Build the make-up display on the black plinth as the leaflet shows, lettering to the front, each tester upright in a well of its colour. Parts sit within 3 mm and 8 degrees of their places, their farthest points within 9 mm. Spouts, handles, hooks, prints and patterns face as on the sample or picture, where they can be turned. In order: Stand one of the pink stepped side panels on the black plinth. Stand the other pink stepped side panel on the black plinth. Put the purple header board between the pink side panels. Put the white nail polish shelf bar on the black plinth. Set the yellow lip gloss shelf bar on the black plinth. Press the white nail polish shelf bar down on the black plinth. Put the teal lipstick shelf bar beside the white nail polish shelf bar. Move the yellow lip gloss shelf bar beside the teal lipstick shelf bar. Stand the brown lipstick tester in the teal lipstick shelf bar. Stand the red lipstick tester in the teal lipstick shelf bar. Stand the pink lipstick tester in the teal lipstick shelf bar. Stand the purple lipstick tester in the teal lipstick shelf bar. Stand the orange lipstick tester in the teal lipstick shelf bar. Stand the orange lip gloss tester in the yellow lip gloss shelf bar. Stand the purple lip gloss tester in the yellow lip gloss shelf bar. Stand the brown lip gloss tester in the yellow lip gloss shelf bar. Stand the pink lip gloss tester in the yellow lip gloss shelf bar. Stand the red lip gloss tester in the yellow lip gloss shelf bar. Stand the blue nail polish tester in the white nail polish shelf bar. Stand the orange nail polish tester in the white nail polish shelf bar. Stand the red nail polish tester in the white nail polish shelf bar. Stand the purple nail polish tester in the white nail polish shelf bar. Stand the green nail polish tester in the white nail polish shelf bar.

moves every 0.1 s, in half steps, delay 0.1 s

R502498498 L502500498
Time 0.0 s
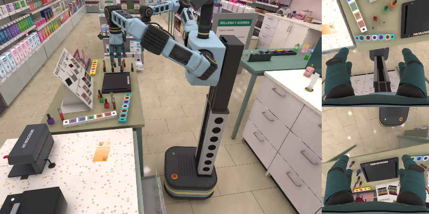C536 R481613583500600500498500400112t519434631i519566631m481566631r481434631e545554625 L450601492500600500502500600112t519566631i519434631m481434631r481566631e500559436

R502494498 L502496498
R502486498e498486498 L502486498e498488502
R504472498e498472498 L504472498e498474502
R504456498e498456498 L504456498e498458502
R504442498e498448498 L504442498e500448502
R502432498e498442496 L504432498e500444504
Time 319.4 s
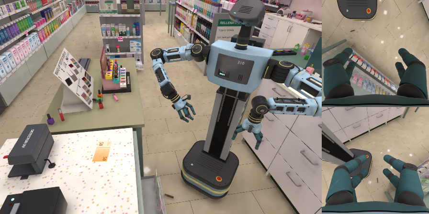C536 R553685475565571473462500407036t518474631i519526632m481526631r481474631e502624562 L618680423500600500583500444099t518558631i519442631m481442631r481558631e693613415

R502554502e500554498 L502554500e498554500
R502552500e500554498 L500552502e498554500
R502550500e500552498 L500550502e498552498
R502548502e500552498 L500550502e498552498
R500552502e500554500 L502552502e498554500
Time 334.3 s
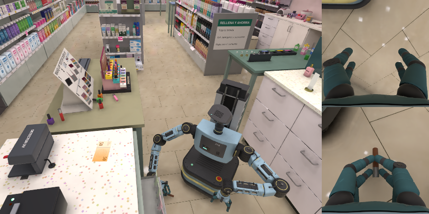C536 R529891473561576479474494404000t518492630i519505631m481516631r481486631e509805544 L618837423500600500583500444099t518558631i519442631m481442631r481558631e694772415

R513446462485474539500
R513448460485474541500
R513448460485474541500
R513448460485474541500
R513448460485474541500e487474478
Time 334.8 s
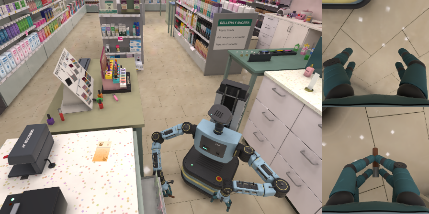C536 R531881465541589481496481402000t518492630i519505630m481516631r481486631e505799544 L618837423500600500583500444099t518558631i519442631m481442631r481558631e694772415

R513448460485474541500m500495498
R513448460485474541500
R513448462485474541500
R515450461485474541500
R513450460485474541500
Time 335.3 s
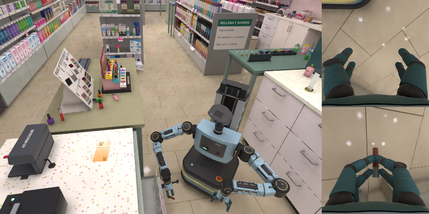C536 R532871456518596477521473406000t518492630i519505630m481515631r481486631e503794540 L618837423500600500583500444099t518558631i519442631m481442631r481558631e693772415

R513450460485474541500
R513450462485474541500
R513448462485474541500
R513450462485474541500
R513450462485474541500
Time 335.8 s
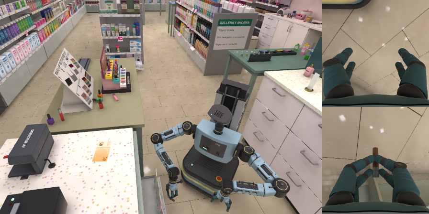C536 R535861448496595469546474415000t518492630i519505630m481515631r481486631e503793533 L618837423500600500583500444099t518558631i519442631m481442631r481558631e694772415

R513450462485474541500
R513450462485474541500
R513450464485474541500
R513452464485474543500
R513452462485474543500
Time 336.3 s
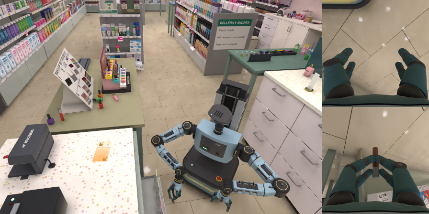C536 R536851440476587457567482428000t518492630i519505630m481515631r481486631e504792525 L618837423500600500583500444099t518558631i519442631m481442631r481558631e694772415

R513454464485476541500
R513456466487478536500
R511462472489480530500e505484470
R507468476491484524500
R505478484493488518500
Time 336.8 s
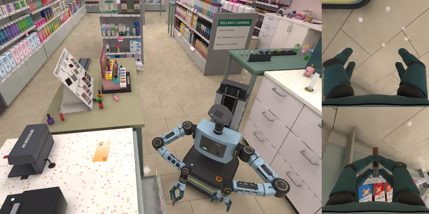C536 R539841432462574444581497442000t518492630i519505630m481515631r481486631e506789517 L618837423500600500583500444099t518558631i519442631m481442631r481558631e694772415

hold
hold
hold
hold
R500496500 L500498500
R500492500e500494500 L500494500e498494500
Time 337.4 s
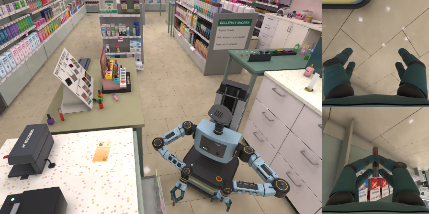C536 R539839431461571441583500444000t518492630i519505630m481515631r481486631e506789516 L618837423500600500583500444099t518558631i519442631m481442631r481558631e694772415

R500486500e500486500 L500486500e498488500
R500478502e500478500 L500476500e498478500
R500470502e500470500 L500468500e498470500
R500460500e500462500 L500460500e498462500
R500452500e500454500 L500452502e500454500
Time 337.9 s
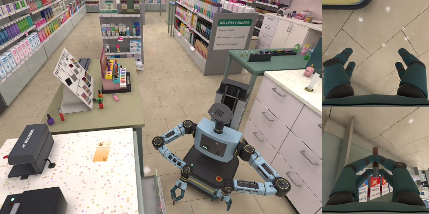C536 R539836431461571441583500444000t518492630i519505630m481515631r481486631e506785516 L618833423500600500583500444099t518558631i519442631m481442631r481558631e694769415

R500444500e500450500 L500446502e500450500
R500438502e500446500 L500438502e500446500
R500436502e498444500 L500436500e500444500
R500442500e500448500 L500442500e500448500
R500444500e500448500 L500446500e498448500
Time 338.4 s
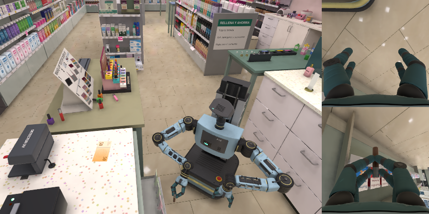C536 R539824431461571441583500444000t518492630i519505630m481515631r481486631e506775516 L618821423500600500583500444099t518558631i519442631m481442631r481558631e694759415

R500446500e500448500 L500446500e498448500
R500446502e500446500 L500446502e498446500
R500446502e500446500 L500446502e498446500
R500444500e500446500 L500444502e500446500
R500446500e500446500 L500446500e498446500
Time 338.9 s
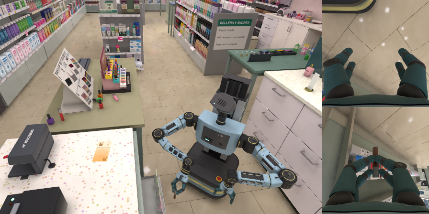C536 R539813431461571441583500444000t518492630i519505630m481515631r481486631e506764516 L618810423500600500583500444099t518558631i519442631m481442631r481558631e694748415

R500444500e500444500 L500444500e500446500
R500442502e500442500 L500442500e500444500
R500442502e500442500 L500442502e498442500
R500442502e500442500 L502442502e498442500
R500444500e500444500 L500444502e498442500
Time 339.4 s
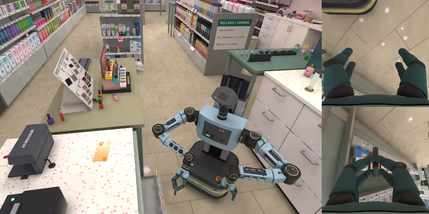C536 R539801431461571441583500444000t518492630i519505630m481515631r481486631e506753516 L618799423500600500583500445099t518558631i519442631m481442631r481558631e694736415

R500442500e500444500 L500442500e498442500
R500442500e500444500 L500442500e498444500
R500440502e500442500 L500440500e500444500
R500442502e500442500 L500442502e498444500
R500440502e500442500 L500440502e498442500
